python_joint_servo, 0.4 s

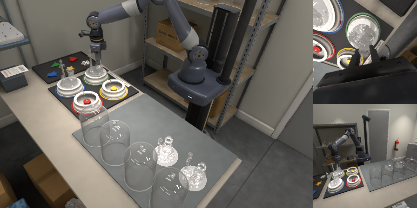R joints 43 44 67 0 69 2, 451 -366 131, 0 0 -100, -71 -71 0, 30. Torso joints 518. Base. Camera 1031 569 763, -58 -49 -65, -69 72 8
arm.servo_j([0.752, 0.771, 1.171, -0.004, 1.196, 0.033])
arm.gripper.move(0.030)
torso.move(0.518)
base.move(0.000, 0.000, 0.000)

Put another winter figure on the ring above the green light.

arm.servo_j([0.751, 0.778, 1.181, -0.004, 1.180, 0.034])
arm.gripper.move(0.000)
